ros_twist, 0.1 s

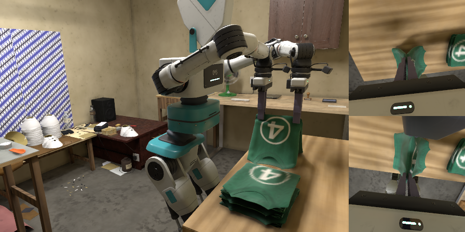R 357 9 950, 0 0 -100, 1 -100 0, 7. L 492 10 950, 0 0 -100, 1 -100 0, 6. Base. Camera 607 -1006 1212, -55 80 -24, 83 56 -4

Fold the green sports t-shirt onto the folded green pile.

right_twist: {linear: {x: -0.004, y: -0.062, z: 0.092}, angular: {x: 0.00, y: 0.00, z: 0.00}}
right_gripper: {position: 0.005}
left_twist: {linear: {x: 0.002, y: -0.065, z: 0.092}, angular: {x: 0.00, y: 0.00, z: 0.00}}
left_gripper: {position: 0.004}
cmd_vel: {linear: {x: 0.000, y: 0.000}, angular: {z: 0.00}}
